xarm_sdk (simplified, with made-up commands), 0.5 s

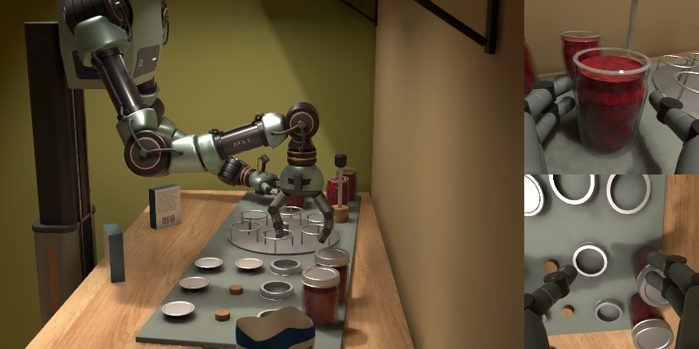R 514 -331 139, 0 0 -100, 99 -16 0, 73, tips 0 -45 145, 12 44 147, -12 44 146. L 479 288 68, 86 -50 -12, -50 -86 0, 79, tips 0 49 145, 12 -47 146, -12 -47 146. Base. Camera 541 -1708 587, -8 97 -23, 100 8 -1
right.set_servo_cartesian([514.5, -331.3, 139.1, -179.9, -0.2, 80.8])
right.set_gripper_position(489)
right.move_thumb(0.0, -45.5, 145.5)
right.move_index(11.5, 43.9, 146.8)
right.move_middle(-11.5, 44.4, 146.5)
left.set_servo_cartesian([479.3, 288.1, 67.6, 178.6, -82.9, -28.7])
left.set_gripper_position(531)
left.move_thumb(0.0, 48.6, 145.2)
left.move_index(11.5, -47.5, 146.3)
left.move_middle(-11.5, -47.0, 146.4)
base.move(0.0, 0.0, 0.0)

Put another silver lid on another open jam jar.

right.set_servo_cartesian([427.1, -255.3, 96.7, -179.3, -0.4, 124.3])
right.set_gripper_position(491)
right.move_thumb(0.0, -46.1, 145.5)
right.move_index(11.5, 43.5, 146.8)
right.move_middle(-11.5, 44.0, 146.5)
left.set_servo_cartesian([479.3, 288.3, 67.5, 178.5, -82.8, -28.6])
left.set_gripper_position(535)
left.move_thumb(0.0, 49.3, 145.2)
left.move_index(11.5, -48.4, 146.3)
base.move(0.0, -0.1, 0.0)
